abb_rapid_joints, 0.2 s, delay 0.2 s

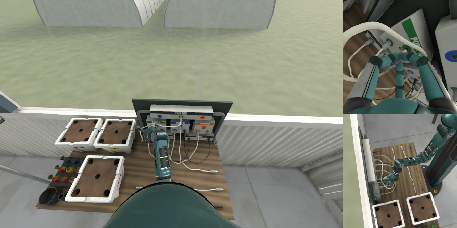R joints -4 10 105 28 -82 61, 588 58 1011, 77 -11 -63, 18 -90 39, 9, tips 0 -11 153, 9 5 153, -15 9 153. Torso joints 801. Base. Camera 108 -8 1694, 67 -7 -74, -10 -100 0
MoveAbsJ [-3.5,9.7,105.2,27.9,-81.7,60.6], vmax, fine, tool0;
g_MoveTo 9.2;
Set_thumb [0.0,-11.2,153.5];
Set_index [8.8,5.1,152.9];
Set_middle [-14.9,8.6,153.2];
Set_torso [800.5];
Set_base [0.0,0.0,0.0];

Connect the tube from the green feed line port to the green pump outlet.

MoveAbsJ [-2.5,11.4,104.0,29.1,-84.2,60.1], vmax, fine, tool0;
g_MoveTo 0.0;
Set_thumb [0.0,3.7,145.8];
Set_index [6.8,4.6,152.4];
Set_middle [3.8,-2.8,142.6];
Set_base [0.1,0.0,0.0];
